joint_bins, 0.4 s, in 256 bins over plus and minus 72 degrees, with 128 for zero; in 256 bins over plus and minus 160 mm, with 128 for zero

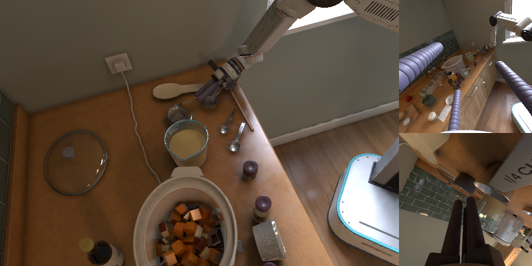R joints 155 63 -73 89 139 -75 -32, 307 -901 71, 81 -46 -36, -23 31 -92, 12. L joints 142 47 37 93 55 -83 99, 583 105 504, -13 -99 -7, -98 13 -11, 116. Torso joints 823. Camera 911 -486 923, -45 -33 -83, -48 87 -9

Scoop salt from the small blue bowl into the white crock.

126 128 128 128 132 122 131 0 128 128 128 128 128 128 128 255 127
